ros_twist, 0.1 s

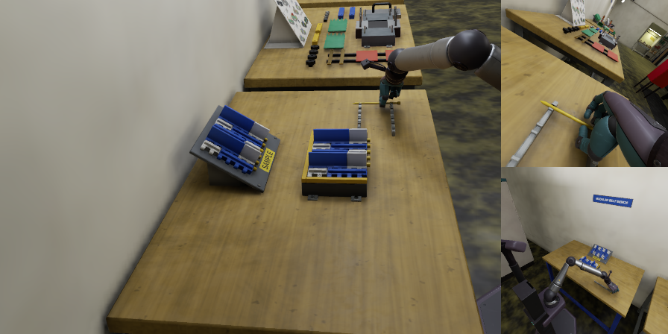R 552 -409 14, 18 -6 -98, -1 -100 5, 6, tips 17 32 106, 18 62 108, 7 44 74, -10 40 66, -22 39 60. Base. Camera 595 1514 766, 20 -87 -45, -98 -18 -8

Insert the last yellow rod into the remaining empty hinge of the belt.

twist: {linear: {x: 0.000, y: 0.000, z: 0.000}, angular: {x: 0.00, y: 0.00, z: 0.00}}
gripper: {position: 0.002}
thumb: {thumb_x: 0.000, thumb_y: 0.053, thumb_z: -0.004}
index: {index_x: 0.000, index_y: -0.050, index_z: 0.000}
middle: {middle_x: 0.000, middle_y: 0.000, middle_z: 0.000}
ring: {ring_x: 0.000, ring_y: 0.000, ring_z: 0.000}
little: {little_x: 0.000, little_y: 0.000, little_z: 0.000}
cmd_vel: {linear: {x: 0.000, y: 0.000}, angular: {z: 0.00}}
